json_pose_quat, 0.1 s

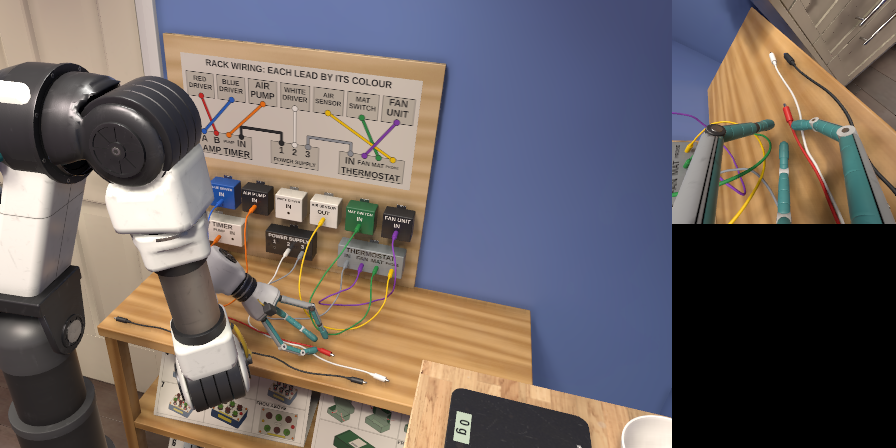R 418 -343 769, 13 -73 -67, -12 66 -74, 31, tips 0 -23 200, 17 10 199, -20 11 199. Base. Camera -521 -507 1629, 86 12 -50, 17 -99 4
{"arm": {"position": [0.418, -0.343, 0.769], "rotation": [0.035, -0.083, 0.910, -0.404], "gripper": 0.031, "thumb": [0.000, -0.023, 0.200], "index": [0.017, 0.010, 0.199], "middle": [-0.020, 0.011, 0.199]}, "base": [0.000, 0.000, 0.000]}

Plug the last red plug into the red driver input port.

{"arm": {"position": [0.411, -0.342, 0.768], "rotation": [0.036, -0.082, 0.911, -0.404], "gripper": 0.045, "thumb": [0.000, -0.027, 0.200], "index": [0.025, 0.021, 0.200], "middle": [-0.024, 0.014, 0.199]}}
